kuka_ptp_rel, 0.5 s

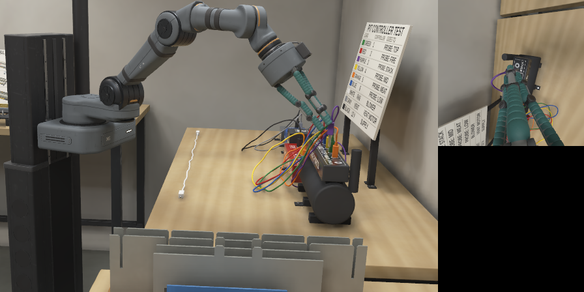R joints 13 4 40 52 -1 55 -13, 837 -176 1108, 67 -3 -74, -32 -91 -26, 16. Torso joints 728. Base. Camera 1033 -1457 1347, -33 92 -23, 94 34 3

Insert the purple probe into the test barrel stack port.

PTP_REL {A1 -0.59, A2 -0.43, A3 4.90, A4 -4.55, A5 -0.65, A6 -0.66, A7 1.46}
GRIP(0.0)
